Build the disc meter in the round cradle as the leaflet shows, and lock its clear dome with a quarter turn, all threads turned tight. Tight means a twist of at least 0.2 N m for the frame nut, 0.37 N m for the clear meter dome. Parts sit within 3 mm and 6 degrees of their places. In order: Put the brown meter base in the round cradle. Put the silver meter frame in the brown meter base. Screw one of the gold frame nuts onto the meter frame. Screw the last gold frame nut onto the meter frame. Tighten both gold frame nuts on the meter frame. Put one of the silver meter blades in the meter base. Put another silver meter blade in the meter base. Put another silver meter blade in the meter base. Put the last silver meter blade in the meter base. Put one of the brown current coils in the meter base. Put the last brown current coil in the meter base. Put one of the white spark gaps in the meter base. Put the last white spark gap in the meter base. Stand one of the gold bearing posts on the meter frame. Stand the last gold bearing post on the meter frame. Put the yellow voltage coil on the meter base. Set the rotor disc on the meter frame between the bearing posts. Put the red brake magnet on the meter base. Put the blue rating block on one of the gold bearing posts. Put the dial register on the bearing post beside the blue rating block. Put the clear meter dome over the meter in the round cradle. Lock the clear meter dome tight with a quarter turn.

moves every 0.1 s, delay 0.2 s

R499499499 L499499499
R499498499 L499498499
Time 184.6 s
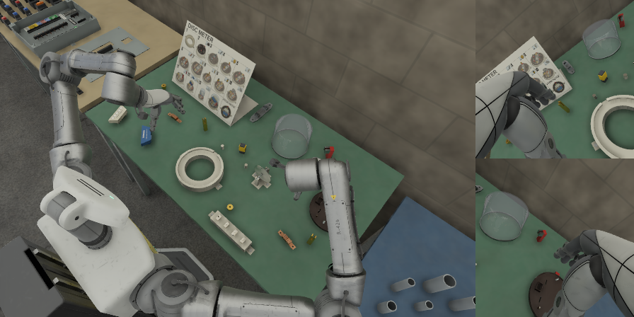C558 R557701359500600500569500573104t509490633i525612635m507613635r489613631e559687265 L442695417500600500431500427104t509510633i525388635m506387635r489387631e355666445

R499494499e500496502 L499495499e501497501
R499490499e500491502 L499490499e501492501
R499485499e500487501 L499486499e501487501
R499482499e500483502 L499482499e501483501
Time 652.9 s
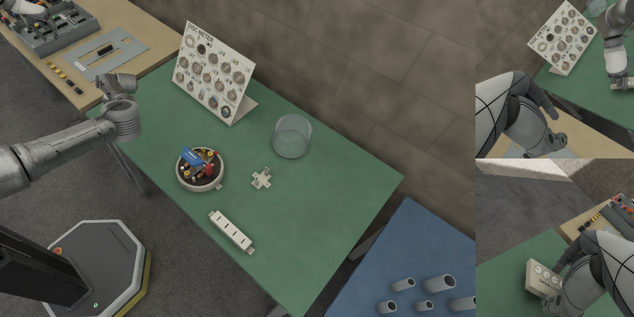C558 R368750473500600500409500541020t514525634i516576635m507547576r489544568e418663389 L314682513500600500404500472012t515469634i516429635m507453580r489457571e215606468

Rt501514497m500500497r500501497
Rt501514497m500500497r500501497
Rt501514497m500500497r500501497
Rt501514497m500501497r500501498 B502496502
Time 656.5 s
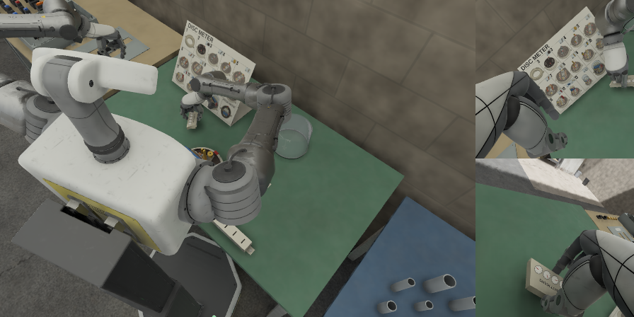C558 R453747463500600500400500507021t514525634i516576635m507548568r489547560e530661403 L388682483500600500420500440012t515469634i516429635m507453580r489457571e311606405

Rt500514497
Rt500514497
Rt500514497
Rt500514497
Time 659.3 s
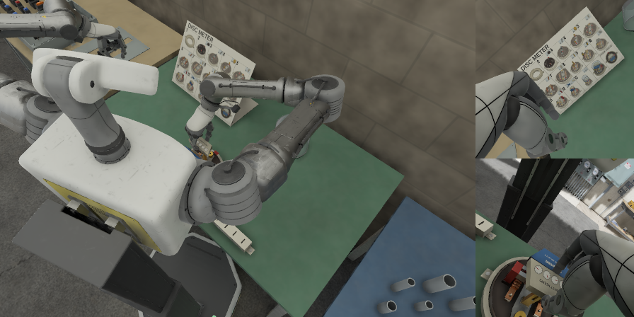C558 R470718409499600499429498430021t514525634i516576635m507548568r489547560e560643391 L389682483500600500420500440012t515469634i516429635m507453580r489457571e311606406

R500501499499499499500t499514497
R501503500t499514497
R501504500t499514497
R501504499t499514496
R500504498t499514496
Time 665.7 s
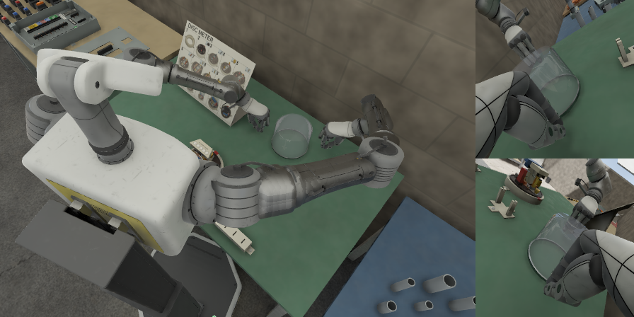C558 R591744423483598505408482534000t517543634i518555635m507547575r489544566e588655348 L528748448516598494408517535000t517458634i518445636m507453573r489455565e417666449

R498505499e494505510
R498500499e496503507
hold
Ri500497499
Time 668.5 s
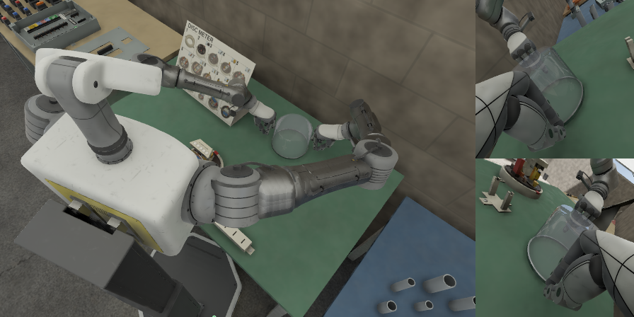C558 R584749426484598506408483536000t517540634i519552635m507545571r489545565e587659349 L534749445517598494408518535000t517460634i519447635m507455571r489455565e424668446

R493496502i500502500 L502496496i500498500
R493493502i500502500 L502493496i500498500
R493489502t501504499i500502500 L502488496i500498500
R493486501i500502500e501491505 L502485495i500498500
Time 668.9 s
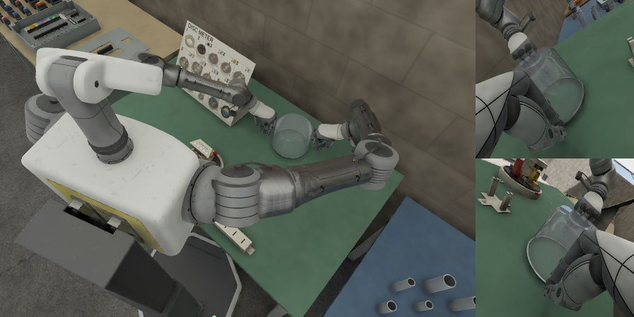C558 R584748426483598506408482536000t517540633i519552635m508545570r489545565e587658349 L535748445517598494408518535000t517460634i519447635m507455570r489455565e425667446

R493487501 L502487495
hold
hold
R493497502 L501497497
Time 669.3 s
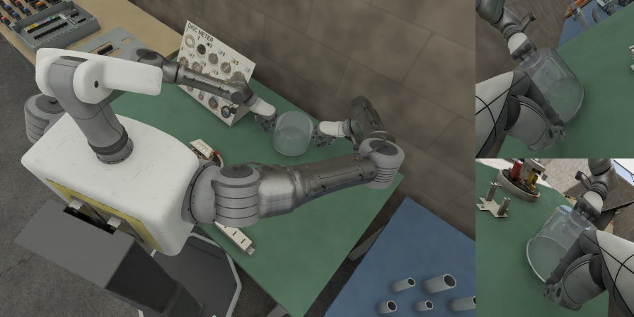C558 R584744426483598507408482536000t517540634i520552635m508545570r489545565e589655348 L535744445517598494408518535000t517460634i520447635m507455569r489455565e424665448

R491490502 L499490497
R487482502t501503499 L495481496
R481475502 L489474496
R475471502 L483471497e487477511
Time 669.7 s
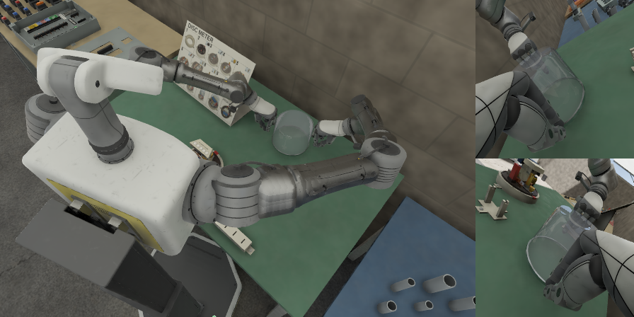C558 R583742426483598506408482536000t517540634i520552635m508545570r489545565e589654347 L534742445517598493408518535000t517460634i520447635m507455569r489455565e423664448

R469469502 L478468498
R466468503e503477499 L474467498
R463468504 L471467498
R462468504 L470468498
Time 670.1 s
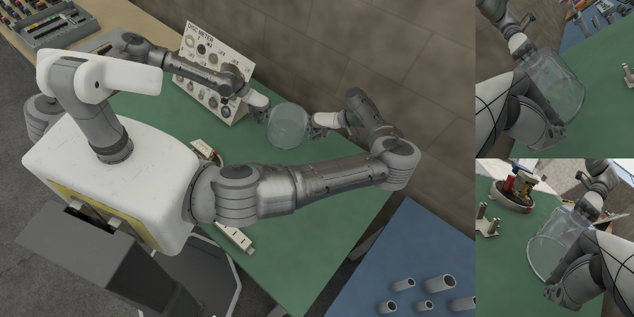C558 R574731427483598506408482536000t517539634i520552635m508545570r489545565e592646342 L526730446517598494408519535000t517460634i520447635m507456569r489455565e414654454

R461469502 L470470498
R461469503500499500500 L469470498
R461470503 L469470498
R461471503e498482508 L470470498e474477502
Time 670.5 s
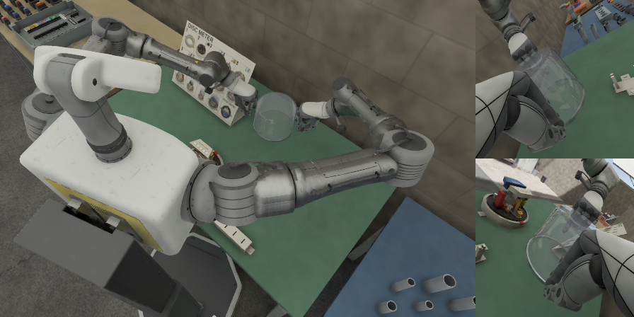C558 R561718428483598507408482536000t517539634i520552635m508545570r489545565e594636340 L512718447518598494408519535000t517460634i520447635m507456569r489455565e400644458

R464473503e497481510 L472473498e478476501
R468476502 L476477498e481481500
R474481501 L483481498e487489500
R481486501 L488486497e493493499
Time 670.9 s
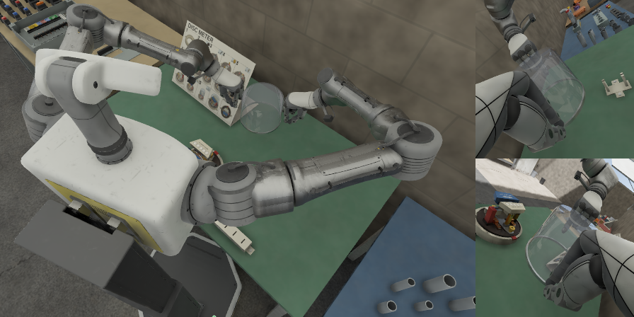C558 R548707429483598507409482536000t517539634i520552635m508544569r489545565e594629340 L499707447518598494408519535000t517460634i520447635m507456569r489455565e385635458

R487492501 L495492497
hold
hold
hold
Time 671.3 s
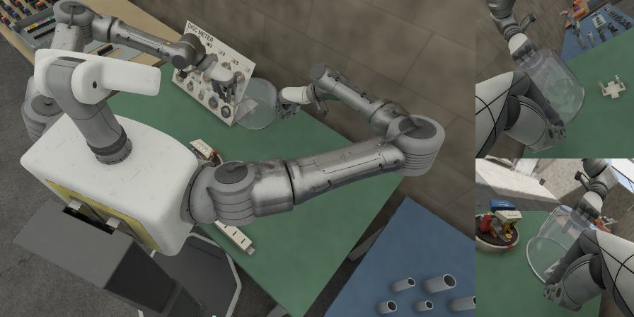C558 R542702429483598507409481536000t517539634i520552635m508544569r489545565e593625340 L494702448518598494408519535000t517460634i520447635m507456569r489455565e379631458

hold
B499500500
B492499500
B478498500
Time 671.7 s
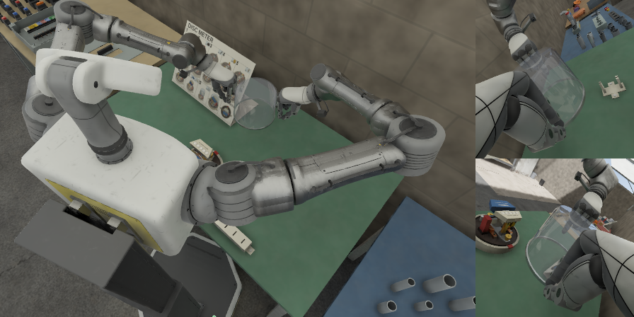C558 R542703429482598507409481536000t517539634i520552635m508544569r489545565e593625340 L494702448517598493408519535000t517460634i520447635m507456569r489455565e379631458

Ri500503500 B463497500
L500495489 B451496500
B444495500
B443495500
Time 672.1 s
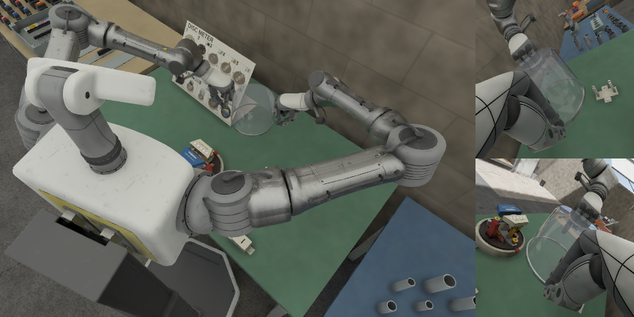C558 R539703419482598506409481536000t517539634i520552635m508544569r489545565e591625332 L491703438517598493408519535000t517460634i520447635m507456569r489455565e376631449

B448495500
Ri500502500 B457496500
B469497500
B484499500
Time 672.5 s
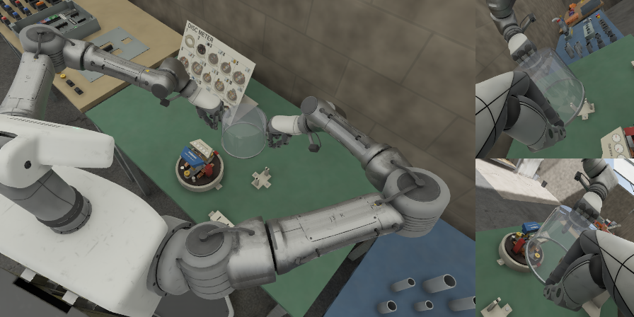C558 R531702394483598507409481536000t517540634i520552635m508544569r489545565e583625309 L482702413518598494408519535000t517460634i520447635m507456569r489455565e368631427

Li500497500
hold
hold
Li500498500
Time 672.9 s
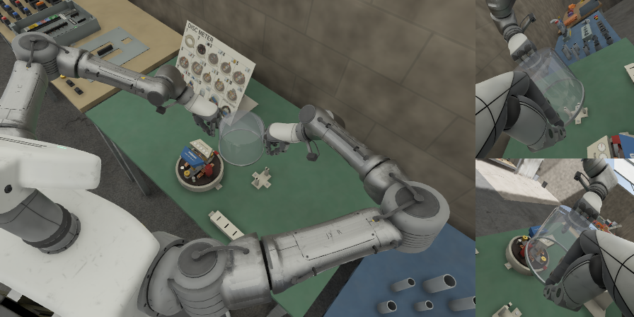C558 R530702390482598507409481536000t517540634i520552635m508544569r489545565e580626302 L481702409517598494408519535000t517460634i520447635m507456569r489455565e366631419

hold
hold
hold
hold
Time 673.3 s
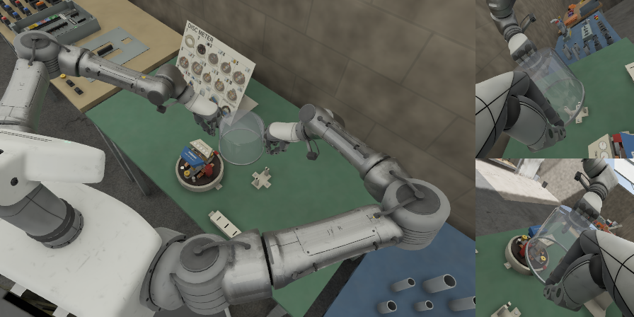C558 R529702390482598507409481536000t517540634i520552635m508544569r489545565e580625302 L481702409517598493408519535000t517460634i520447635m507456569r489455565e366631419

hold
hold
hold
R483499500 L491499496
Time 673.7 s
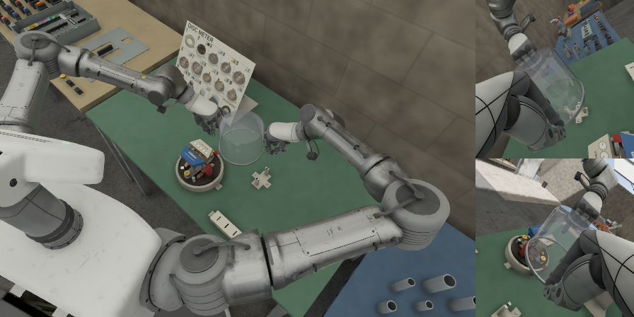C558 R530703390482598507409481536000t517540634i520552635m508544569r489545565e580625302 L481703409517598493408519534000t517460634i520447635m507456569r489455565e366631419

R471500502 L478500497
R459500503 L466501499
R451500504e491493526 L459501500
R448501503 L456501500e467493490
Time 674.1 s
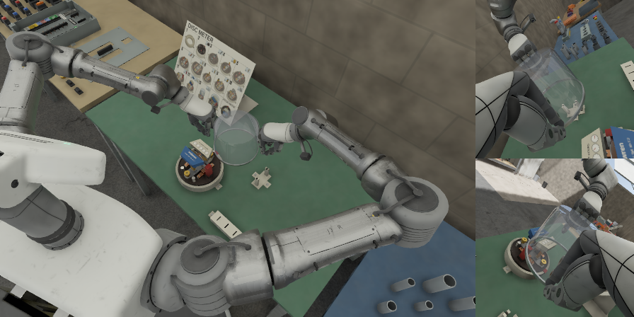C558 R523703390482598507409481536000t517540634i520552635m508544569r489545565e580625303 L475703409517598494408519535000t517460634i520447635m507456569r489455565e361631418

R449501503 L456502500
R451503502 L459504499
R455505502e485491533 L463506499
R461508502e483492534 L469508499m500497505
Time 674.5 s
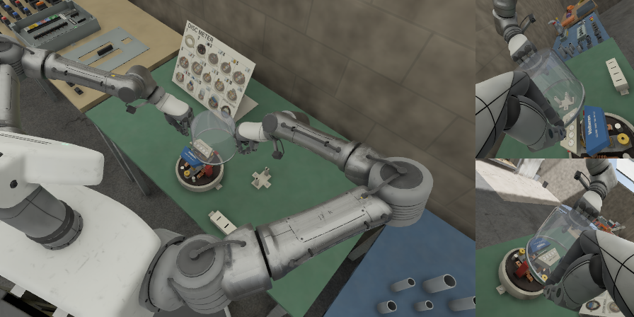C558 R504704392483598506409482536000t517540634i520552635m508544569r489545565e577623312 L455704410518598494408519534000t517460634i520447635m507456569r489455565e344629413

R468510502e484494530 L475510499
R476513501e486499525 L484514498
R484516501e488503521 L492517498
R491525500e491511517 L498525497
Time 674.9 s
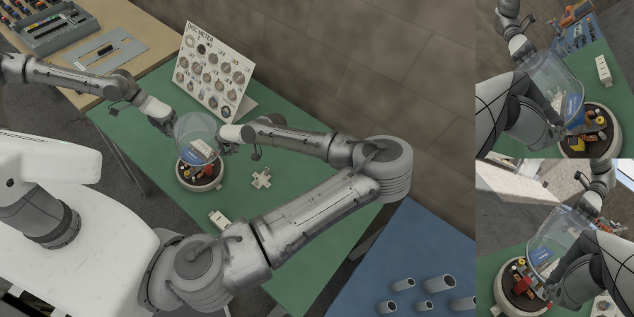C558 R490709392483598506409481536000t517540634i520552635m508544569r489545565e572620323 L441709411518598494408519535000t517460634i520447635m507456569r489455565e332630407

R495532500e492518516 L502533496
R496535500e491521517 L504535497
R496534500 L504534497
R495527500 L503528496
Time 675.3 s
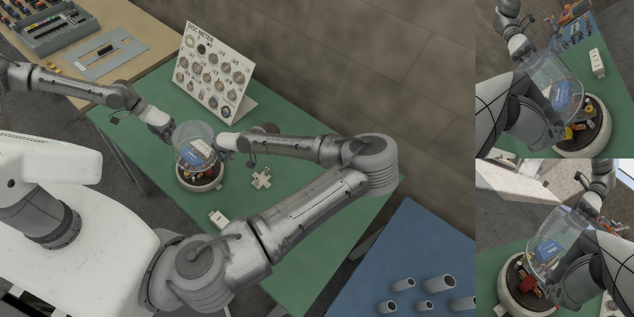C558 R488721393482598506409481536000t517540634i520552635m508544569r489545565e569625328 L439721411518598493408519535000t517460634i520447635m507456569r489455565e332635407

R495518500 L503519496
R496509499 L503509497
hold
hold
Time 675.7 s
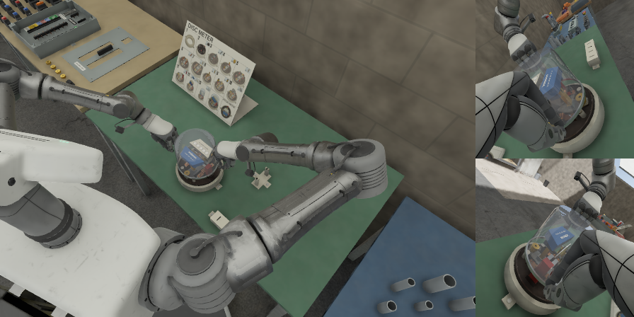C558 R488732393482598506409481536000t517540634i520552635m508544569r489545565e568633331 L439732411518598493408519535000t517460634i520447635m507456569r489455565e334643407

L504498497
hold
R497500500 L504499496
R497501499 L505501495
R497503499 L505503495
R497504499 L504505496
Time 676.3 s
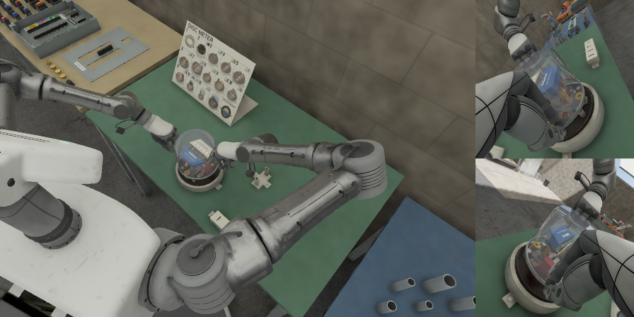C558 R488732393483598507409481536000t517540634i520552635m508544569r489545565e567634331 L439732411517598493408519535000t517460634i520447635m507456569r489455565e334644408

R496505500 L504506497
R496506500 L504506497
R496506500 L503506497
R495506500 L503506497
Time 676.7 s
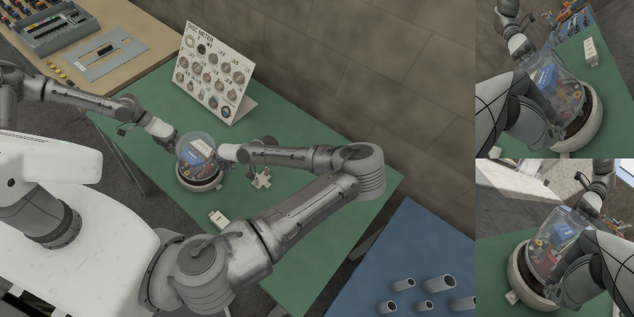C558 R488735392483598507409481536000t517540634i520552635m508544569r489545565e568636331 L440735411517598493408519535000t517460634i520447635m507456569r489455565e335645408

R495505500 L503505497
R496504501 L504505496
R496503501 L504504496
R496503500 L504503497
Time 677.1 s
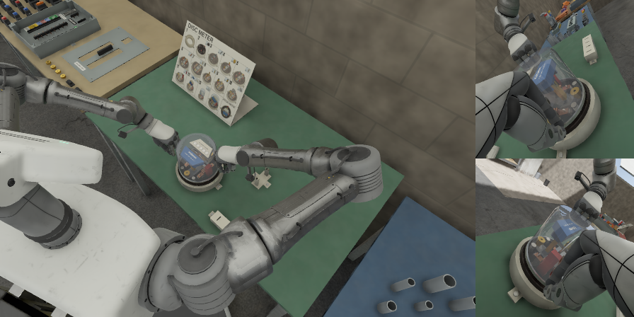C558 R488738392482598506409481536000t517540634i520552635m508544569r489545565e567638331 L440738411517598493408519535000t517460634i520447635m507456569r489455565e335647408

R496503500 L504502497
R496502500 L504502497
hold
hold
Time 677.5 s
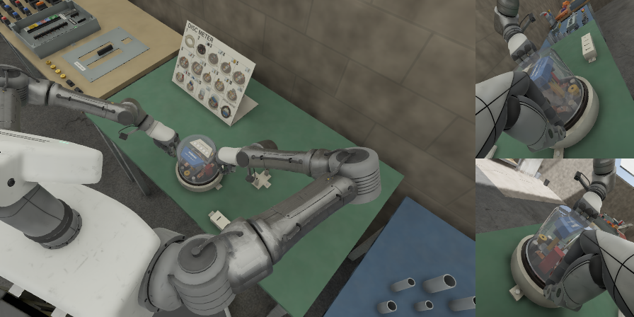C558 R488740392482598507409481536000t517540634i520552635m508544569r489545565e567640331 L440740411518598493408519535000t517460634i520447635m507456569r489455565e336649408

R500501499e496499506 L500501498
R504500498 L496500500
R507499497 L493499501
R509498496 L491498502
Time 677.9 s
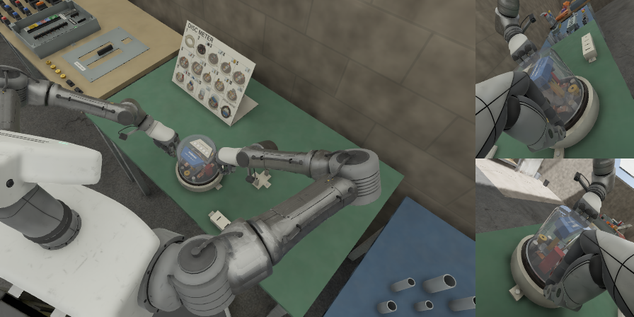C558 R488740392482598507409481536000t517540634i520552635m508545570r489545565e567641330 L439740411518598494408519535000t517460634i520447635m507455570r489455565e335649407

R511498494 L488497503e496494499
R511496493500499499500 L486497503e495495498
R507487495500496499500 L486494503e492496496
R501479499500492499500 L483491504
